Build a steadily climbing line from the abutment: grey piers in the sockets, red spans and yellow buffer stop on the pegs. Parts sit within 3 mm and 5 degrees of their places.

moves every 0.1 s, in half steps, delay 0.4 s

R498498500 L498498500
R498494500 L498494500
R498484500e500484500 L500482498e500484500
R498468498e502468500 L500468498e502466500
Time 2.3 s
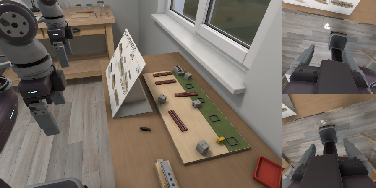C539 R447578321501600500522499403094e398487285 L425578398500600501522501402094e372486372

R498454498e500456500 L498454498e500456500
R500446498e497456497 L498446500e495456497
R498450500e498458500 L498450500e496458499
R498454500e500458500 L498454500e498458500
R498458500e500458500 L498458498e500458500
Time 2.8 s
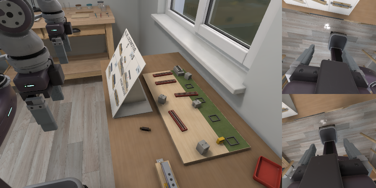C539 R447573320500600500522499403094e397484285 L425573398500600501522501402094e372483372

R500458498e500458500 L498456498e500458500
R500456498e500458500 L498458498e500458500
R498458500e500458500 L498458500e502458500
R498458500e500460500 L500458500e502458500
R498464500e502460502 L500464500e504458501
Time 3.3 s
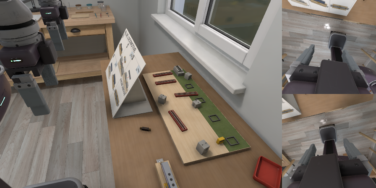C539 R447560321501600500522499402094e397472285 L425561398500600501522501402094e371471371

R498478498e505466503 L498478498e505466503
hold
hold
hold
hold
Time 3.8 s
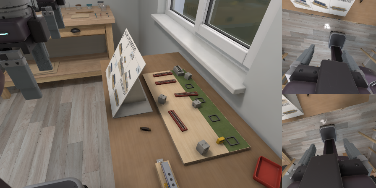C539 R447550321501600500522499403094e398460285 L425550398500600501522501402094e372458372

L498496500
B500501498
B500503492
B500507483
B501511474
B501516464
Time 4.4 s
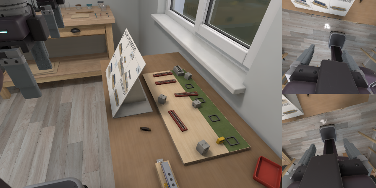C539 R447550320501600500522499403094e398459285 L425550398500600501522501402094e372458372

B501519455
B502522447
B502526439
B502528433
B503530428
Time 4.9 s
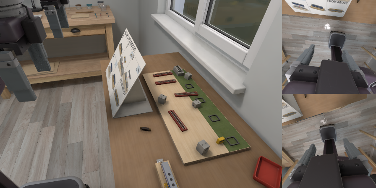C539 R446550318500600500515500401094e394459287 L430550397500600501515501401094e375458375

B503532423
B503534420
B504534419
B504535417
B503535417
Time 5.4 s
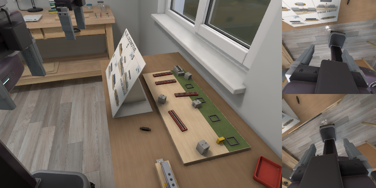C539 R442550311500600500489500401094e383459295 L446550392500600501489501401094e390458385

B503534419
B504533422
B503532425
B503529430
B502526437
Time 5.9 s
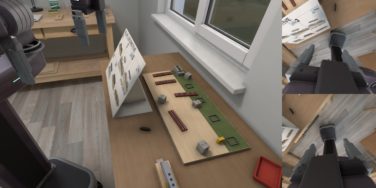C539 R436550306500600499462500407094e376459305 L462550382500600501462501407094e404458391

B502524443
B501521450
B501517459
B501513469
B501509478
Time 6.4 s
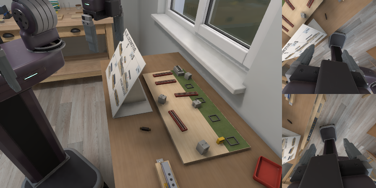C539 R429550302500600499438499422094e370459319 L476550368500600501437501422094e423458392

B500505488
B499503493
L496498499 B498505488
R498498502 B496510475
B493515460
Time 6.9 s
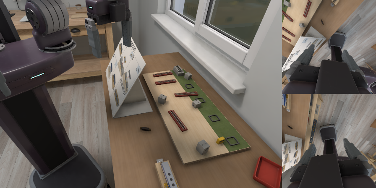C539 R425550301500600499428499430094e369459324 L480550360500600501428501430094e430458391

B491520448
B490524438
B489527431
B488529426
B488529426
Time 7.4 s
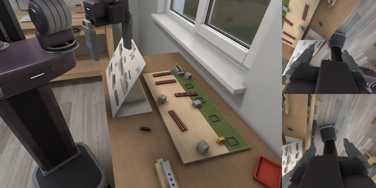C539 R421550301500600500423500436094e368459329 L480550356501600501423501436094e433458391

B488528427
B489526432
B490523441
B492518452
B494513465
